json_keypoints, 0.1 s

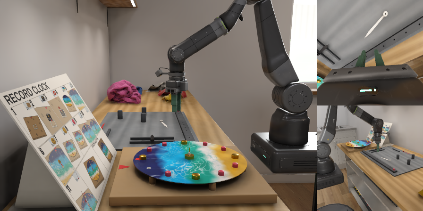R 503 -82 92, 0 1 -100, -50 -87 -1, 26. Base. Camera 607 1141 344, -2 -98 -19, -100 3 0
{"arm": {"points": [502.9, -83.1, 211.7, 514.4, -62.5, 91.9, 491.6, -101.9, 91.6]}, "base": [0.0, 0.0, 0.000]}

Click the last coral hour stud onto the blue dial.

{"arm": {"points": [497.1, -142.9, 212.2, 508.4, -123.4, 92.1, 485.6, -162.8, 92.2]}, "base": [0.1, -0.1, 0.000]}
